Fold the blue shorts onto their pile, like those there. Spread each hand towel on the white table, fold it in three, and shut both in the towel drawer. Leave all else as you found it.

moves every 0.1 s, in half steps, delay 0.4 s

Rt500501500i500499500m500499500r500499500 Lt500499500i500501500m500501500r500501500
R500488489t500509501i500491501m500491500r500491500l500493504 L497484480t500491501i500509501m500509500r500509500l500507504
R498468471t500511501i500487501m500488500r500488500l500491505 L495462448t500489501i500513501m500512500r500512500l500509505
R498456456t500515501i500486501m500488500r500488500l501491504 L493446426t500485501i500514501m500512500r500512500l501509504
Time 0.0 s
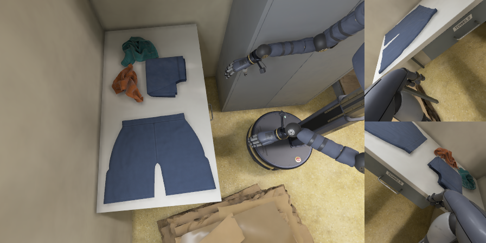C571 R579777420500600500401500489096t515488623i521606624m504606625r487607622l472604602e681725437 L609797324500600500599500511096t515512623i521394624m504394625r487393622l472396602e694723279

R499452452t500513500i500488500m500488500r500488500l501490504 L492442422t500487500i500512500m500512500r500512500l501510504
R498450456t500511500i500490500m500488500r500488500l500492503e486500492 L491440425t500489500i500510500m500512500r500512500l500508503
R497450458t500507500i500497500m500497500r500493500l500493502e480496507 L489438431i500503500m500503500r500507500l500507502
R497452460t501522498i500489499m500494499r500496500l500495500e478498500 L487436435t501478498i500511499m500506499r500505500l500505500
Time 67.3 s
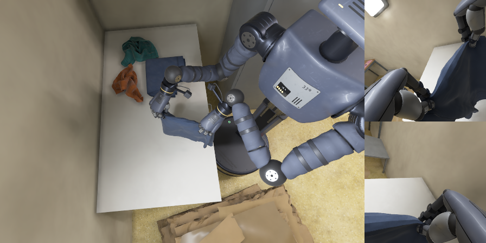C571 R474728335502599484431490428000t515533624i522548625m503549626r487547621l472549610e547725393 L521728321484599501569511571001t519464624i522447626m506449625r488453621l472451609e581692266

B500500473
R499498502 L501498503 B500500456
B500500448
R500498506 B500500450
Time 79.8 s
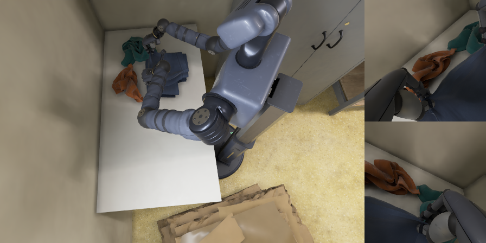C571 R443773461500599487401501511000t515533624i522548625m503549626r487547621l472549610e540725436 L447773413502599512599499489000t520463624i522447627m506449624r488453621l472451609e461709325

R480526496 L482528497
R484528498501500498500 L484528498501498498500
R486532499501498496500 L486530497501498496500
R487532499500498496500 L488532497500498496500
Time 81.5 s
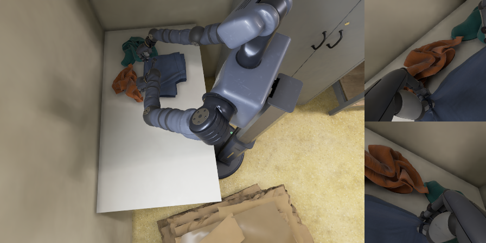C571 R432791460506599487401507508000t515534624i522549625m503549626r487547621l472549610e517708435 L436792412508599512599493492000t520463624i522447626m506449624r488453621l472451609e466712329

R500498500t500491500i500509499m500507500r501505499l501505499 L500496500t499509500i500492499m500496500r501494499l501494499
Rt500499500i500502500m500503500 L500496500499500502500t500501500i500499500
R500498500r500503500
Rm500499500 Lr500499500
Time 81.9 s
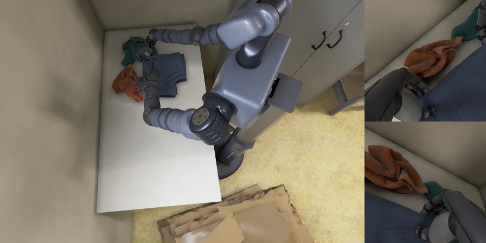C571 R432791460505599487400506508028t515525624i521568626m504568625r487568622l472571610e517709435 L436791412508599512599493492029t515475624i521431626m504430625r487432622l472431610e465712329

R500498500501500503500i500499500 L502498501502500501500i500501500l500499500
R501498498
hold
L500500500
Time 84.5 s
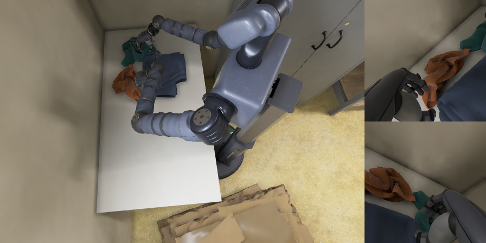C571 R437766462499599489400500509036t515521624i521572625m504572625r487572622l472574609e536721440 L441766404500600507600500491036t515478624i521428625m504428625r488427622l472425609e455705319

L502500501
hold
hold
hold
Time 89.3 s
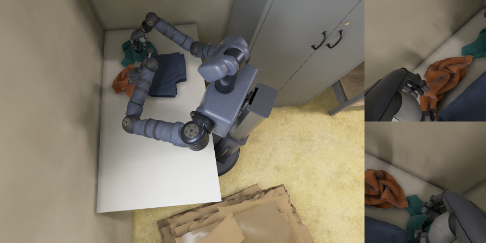C571 R426766468499599489400500510036t515521624i521572625m504572625r487572622l472574609e517758455 L430766411501600507600500491036t515478624i521428625m504428625r488427622l472425609e434735328

hold
hold
hold
hold
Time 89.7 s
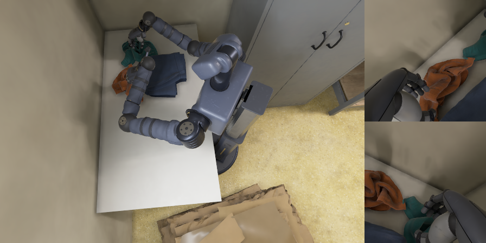C571 R425765468499599489400500509036t515521624i521572625m504572625r487572622l472574609e516758456 L430766410500600507600500491036t515478624i521428625m504428625r488427622l472425609e433735328

hold
L497498497500498500500t500499500i500501500r500501500l500501500
L457504494498490499500t500496500i500502500m500501500r500502500l500502500
L423506489498482499500t501489498i500506499m500503499
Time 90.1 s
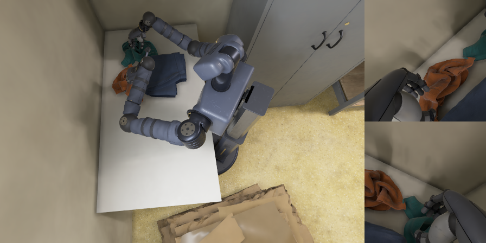C571 R424767468499599489400500509036t515521624i521572625m504572625r487572622l472574609e516758456 L428767411501600507600500491036t515478624i521428625m504428625r488427622l472425609e433735328

L413508485500476500500t500496500i500502500m500501500
L418508485499476502500t500502500m500501500
L425512490499476502500
L431516494499476502500i500499500
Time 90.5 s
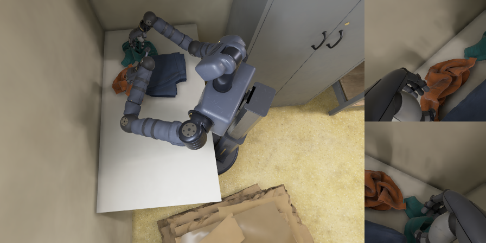C571 R425766468499599489400500509036t515521624i521572625m504572625r487572622l472574609e516758456 L426766410501600507600500494034t515477624i521429625m504428625r488428622l472426609e433735328

L437524497500478500500e502494516
L439530497500480500500e503494519
L440538500499480502500
L445544504499480502500
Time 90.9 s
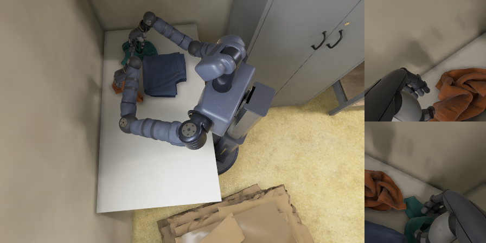C571 R425766468499599489400500509036t515521624i521572625m504572625r487572622l472574609e516758456 L408768407499600506599500511030t515475624i521431625m504429625r488429622l472427609e432734327

L454550508500480500500
L465550508502480501500
L476548506501484503500
L484544502
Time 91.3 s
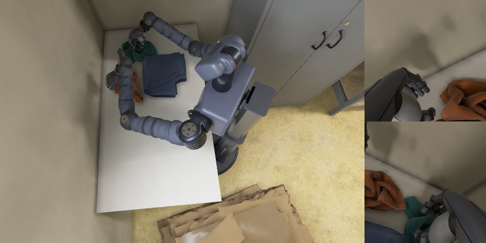C571 R425766468499599489400500509036t515521624i521572625m504572625r487572622l472574609e516758456 L394775407499600505596500527031t515476624i521430625m504430625r488429622l472427609e434733332

L490540503500496500500
L493538502500498500500
L495538502
L496534500
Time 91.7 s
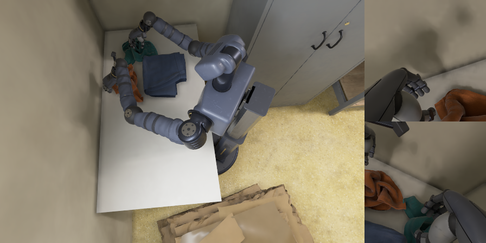C571 R425766468499599489400500509036t515521624i521572625m504572625r487572622l472574609e516758456 L386785408498600505592500540031t515476624i521430625m504430625r488429622l472427609e438735339

L498520499
hold
hold
hold
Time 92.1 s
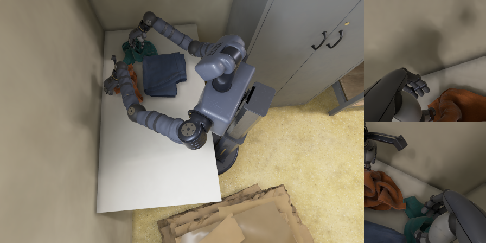C571 R425766468499599489400500509036t515521624i521572625m504572625r487572622l472574609e516758456 L384794409498600505591500542031t515476624i521430625m504430625r488429622l472427609e440738343

L502508501
L500516500
L500522500
L501520498
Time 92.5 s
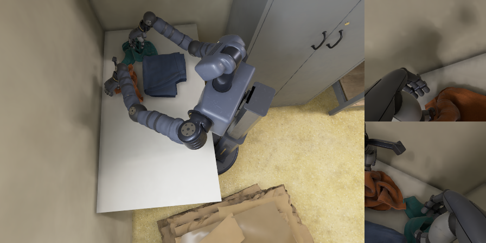C571 R425766468499599489400500509036t515521624i521572625m504572625r487572622l472574609e516758456 L384797409498600505591500542031t515476624i521430625m504430625r488429622l472427609e441739343

L501520498
L501518498
L500512500
hold
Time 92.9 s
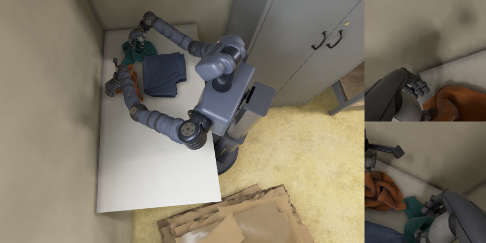C571 R425766468499599489400500509036t515521624i521572625m504572625r487572622l472574609e516758456 L384800409498600505591500542031t515476624i521430625m504430625r488429622l472427609e442740344

hold
hold
L502506501t500496500i500505500m500504500r500505500l500505500
L504506500
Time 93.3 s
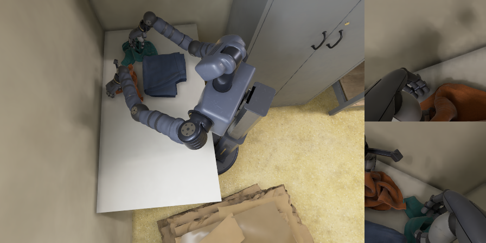C571 R425766468499599489400500509036t515521624i521572625m504572625r487572622l472574609e516758456 L384802409498600505591500542031t515476624i521430625m504430625r488429622l472427609e443741345

L504506501i500505500m500504500r500505500l500505500
L502506501t501497500i500505500m500504500r500505500l500505500
L504506500i500505500m500504500r500505500l500505500
L504506500t501497500i500505500m500504500r500505500l500505500
L504506501i500505500m500505500r500505500l501505500
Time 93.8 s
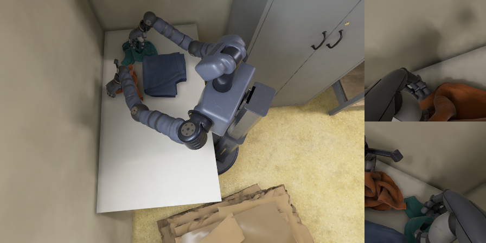C571 R425766468499599489400500509036t515521624i521572625m504572625r487572622l472574609e516758456 L384802409498600505591500542025t514473624i521435625m504433625r488434622l472431609e443742345

L504506501t500497501i500505500r500505500l501505500
L506506502i500505500m500505500r500505500l500505500
Lt501497501i500506500m500505500r500505500l500504500
L504506500t501496500i500506500m500505500r500505500l500504500
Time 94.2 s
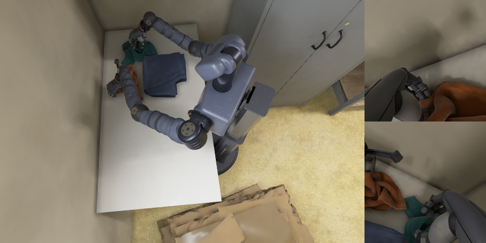C571 R425766468499599489400500509036t515521624i521572625m504572625r487572622l472574609e516758456 L385803409498600505591500542017t515471624i521440625m504438625r488439622l472437609e443742344

L506506500t501495500i500507499m500505500r500505500l500505500
Lt500495500i500508498m500505500r500505500l500505500
L502508501t500494500m500505500r500505500l500505500
Lt500499500i500503499m500506500l500504500
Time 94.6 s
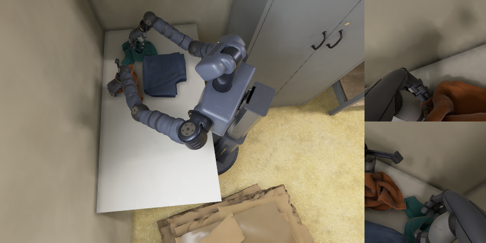C571 R425766468499599489400500509036t515521624i521572625m504572625r487572622l472574609e516758456 L386802410498600505591500542008t514467624i521445626m504443625r488445622l472443609e443742345

Li499503499m500506499
Lt502480493i498513495m500505497
Lt504464484i497520491m501509494
Lt507453473i497526486m501512492
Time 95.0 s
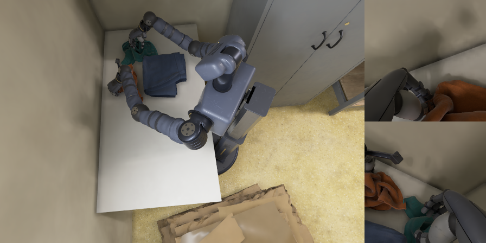C571 R425766468499599489400500509036t515521624i521572625m504572625r487572622l472574609e516758456 L386802410497600505591500542002t515465625i522448626m504448626r488451622l472449609e443742345

hold
hold
hold
hold
L499492497499502502500e490492487
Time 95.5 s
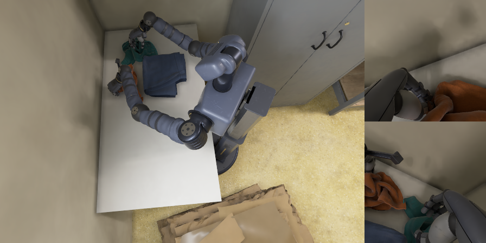C571 R425766468499599489400500509036t515521624i521572625m504572625r487572622l472574609e516758456 L386802410497600505591500542000t516464625i522449626m505449626r488453622l472451609e443742345

L498478495499504504500
L497470490498504506500
L500466489498506506500
L500470485499506504500
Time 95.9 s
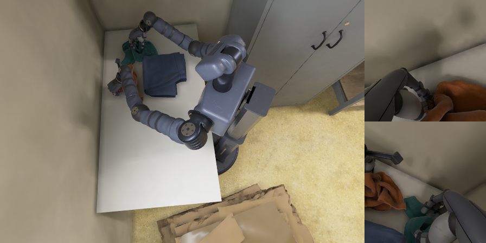C571 R425766468499599489400500509036t515521624i521572625m504572625r487572622l472574609e516758456 L387802410497600505591500542000t516463625i521449626m508448626r488453622l472451609e443742345

L498476482499506504500
L499482476498508506500
L499486465498512506500
L501488455498514506500
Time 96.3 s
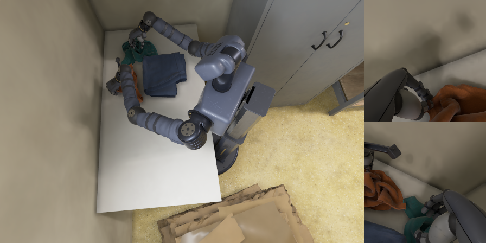C571 R425766468499599489400500509036t515521624i521572625m504572625r487572622l472574609e516758456 L386796408494600504593504538000t516463625i521448626m508448626r488453622l472451609e440740340

L502486447498514506500
L503488443498512506500
R500500500 L504492441498512506500e486496426
L505498444498514506500e490494427
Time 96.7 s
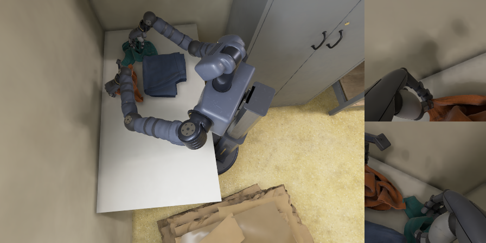C571 R425766468499599489400500509036t515521624i521572625m504572625r487572622l472574609e516758456 L386792402490599503595509531000t516463625i521448626m508448626r488453622l472451609e436740332

L506500446499514504500
L506500446499512502500
L506500446499512502500t505457474
L506500446499514502500
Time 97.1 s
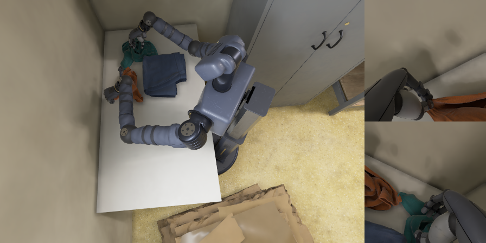C571 R425766468499599489400500509036t515521624i521572625m504572625r487572622l472574609e516758456 L386790390486599503597513522000t517462624i521448626m508448626r488453622l472451609e433740316

L509500445499514502500
L509500445499512502500
L509500445499512502500
L509500444500512500500e512482432
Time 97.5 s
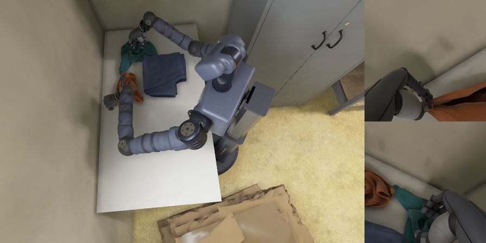C571 R425766468499599489400500509036t515521624i521572625m504572625r487572622l472574609e516758456 L387790378484599504598516512000t517462624i521448626m508448626r488453622l472451609e432740301

L511500446500512500500e513480434
L507500466
L503500488500504500500
hold
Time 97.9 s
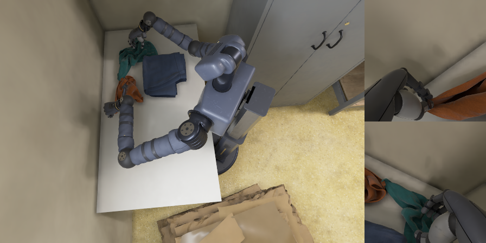C571 R425766468499599489400500509036t515521624i521572625m504572625r487572622l472574609e516758456 L389790366483598505598517502000t517462624i521448626m508448626r488453622l472451609e434738286

hold
hold
hold
L498500499
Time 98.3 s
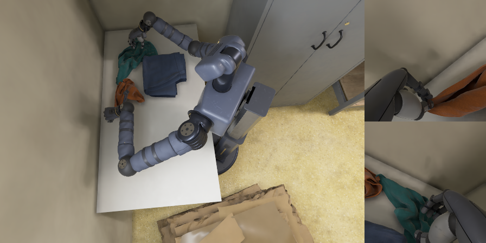C571 R425766468499599489400500509036t515521624i521572625m504572625r487572622l472574609e516758456 L390790360483598506598517497000t517462624i521448626m508448626r488453622l472451609e436736277

hold
hold
L500500500
hold
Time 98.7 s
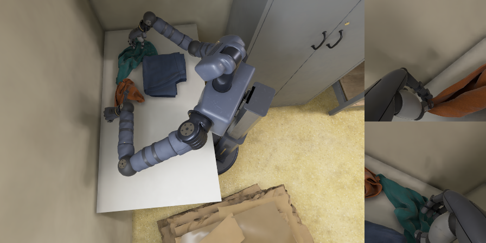C571 R425766468499599489400500509036t515521624i521572625m504572625r487572622l472574609e516758456 L390790360483598506598517497000t517462624i521448626m508448626r488453622l472451609e436736277

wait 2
R474510479502500505500t500508500i500492500m500492500r500492500l500491500
R449520456505500509500t500511500i500488500m500488500r500488500l500488500
R440526446505500509500t500511500i500488500m500489500
R441526449504502510500t500504499i500497499m500499499r500495500e482504476
R446528453506502511500t501517495i500491497m500496498r500498500e489502485
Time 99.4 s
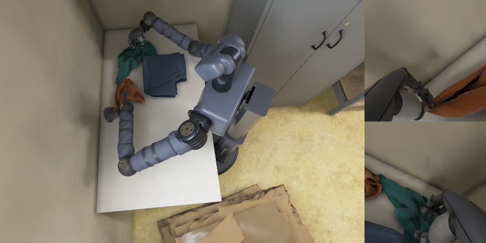C571 R424766468498599489400499509035t515522624i521572625m504572625r487572622l472574609e516758456 L390790360483598506598517497000t517462624i521448626m508448626r488453622l472451609e436736277

R452530457506500511500t500501500i500499500m500500501e492500493
R455532456504500510500t501511496i500492498m500495499e494496498
R457534455505500509500t503520490i499487495m500492497e494492500
R460538454505500509500t500499501i500501501m500499500e486498486
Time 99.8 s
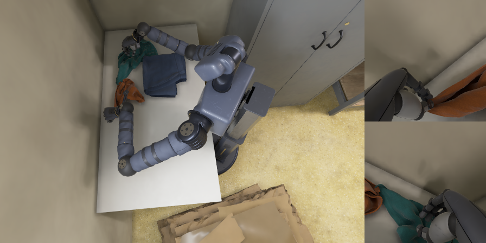C571 R411772457492599493401492510014t515532624i521561625m504562625r487561622l472563609e511759450 L390790360483598506598517497000t517462624i521448626m508448626r488453622l472451609e436736277

R460540454504502506500t500505499i500498499m500499500
R461544457502502505500t499489504i500504501m500504502
R464544460504500506500t499491503i500504501m500503501 L500500500
R474542468504500506500
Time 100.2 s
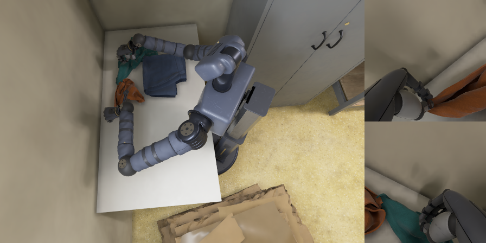C571 R401779448485599497401485509000t516546619i521554623m504555623r487560622l472563609e509758449 L390790360483598506598517497000t517462624i521448626m508448626r488453622l472451609e436736277

R482538476504500506500
R491534486
R498532495
R500530500502502501500
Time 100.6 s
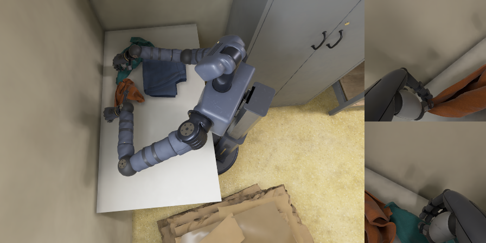C571 R393788439481598500402481509007t515536623i521558625m504559625r487560622l472563609e505759442 L390790360483598506598517497000t517462624i521448626m508448626r488453622l472451609e436736277

R502528501
R500524500
R500522500
R501522498
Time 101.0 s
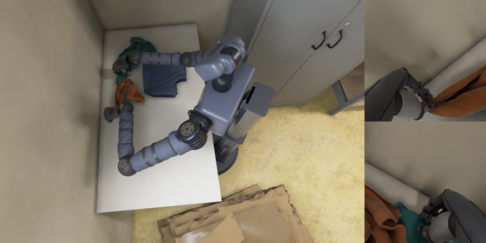C571 R391796436480598502403479509010t514534624i521559625m504560625r487560622l472563609e504761438 L390790360483598506598517497000t517462624i521448626m508448626r488453622l472451609e436736277

R502520501
R502516501
Rm500500501
Rl501499500
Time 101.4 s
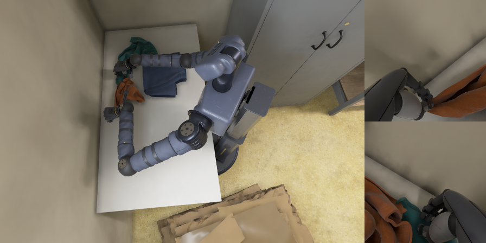C571 R391800436479598502403479510010t514534624i521559625m504560625r487560622l472563609e504762437 L390790360483598506598517497000t517462624i521448626m508448626r488453622l472451609e436736277

Rt501500501i501500501
L498500499
L498498493
Ri500501500 L501496487
Rt501499500 L500496483
L501498481
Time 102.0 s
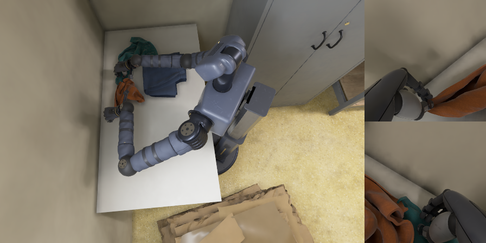C571 R391801436478598503403478510010t515534624i521559625m504559625r487560622l473562609e504762436 L390790360483598506598517497000t517462624i521448626m508448626r488453622l472451609e436736277

L501498481
Rl499500500 L501496481
Rt500499500m500501501 L499494480
R502514501499500497500i500502501r501501500 L499496480
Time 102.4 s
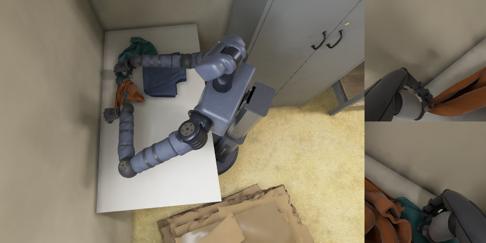C571 R391801436478598503403478510009t515535625i521559625m504559625r487560622l473562609e504762436 L390789358483598506598517497000t517462624i521448626m508448626r488453622l472451609e437735275

Rt499499500 L499498480
Rl500501500 L502498479
Rt498499499i500503500 L500496478
Rr499500500 L501496477
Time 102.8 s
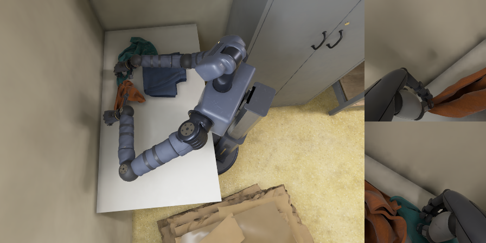C571 R391801436478598502403478509009t516534625i521559625m504559625r487560622l472562609e504762436 L391788354483598506598517497000t517462624i521448626m508448626r488453622l472451609e438734271

R503514508t497498499m500501500 L501498477
Rt497498500 L500498474
Rt499501500i499501500m500499500r500494500l500494500 L500498474
Rt500509498i499497499m500497499 L502498473
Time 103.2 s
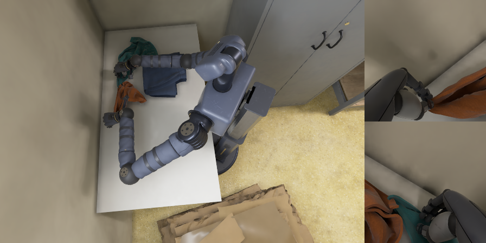C571 R390801435478597502403478509009t517535624i521558625m504560626r488561621l472562609e504762436 L391787351483598506598517497000t517462624i522448626m508448626r488453622l472451609e439733268

Rt501516495i499493498m500495498 L502498473
Rt501518493i500492497m500495498 L500496472
Rt501512495i500495498m500497499r500499500 L501496470
Rt500504499i500498500r500499500l499499500 L500498472
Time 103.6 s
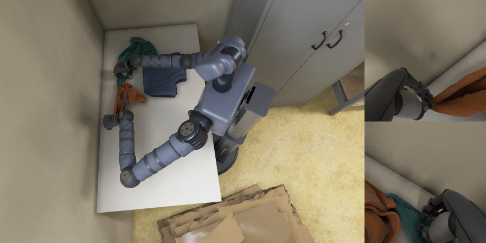C571 R390801435478597501403478509009t516534623i521558624m504559625r488560621l472562609e504762436 L392786347483598507598517497000t518462624i522448626m508448626r488453622l472451609e441731264

Rt500500501i499499500m500501501 L498498478
Rt499498501i499499500r499499500
Rt499497502i500500501r499499501l500498500 L496500488497498501500
Rt499496502i500501501m500502502
